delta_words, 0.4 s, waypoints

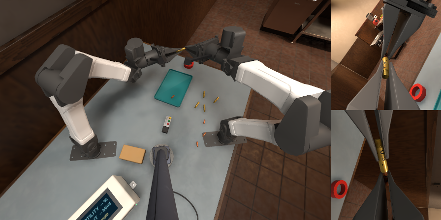R 94 395 512, -51 29 81, -15 -96 25, 7. L 58 396 497, 89 -1 46, 22 89 -40, 9. Camera 626, 0 88 47, 100 0 0

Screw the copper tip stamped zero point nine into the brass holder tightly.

R right 3 down 8 near 1 tipnear 5 cw 1 tipright 2 close 7 L right 3 down 9 near 1 tipaway 19 cw 1 tipleft 12 close 9
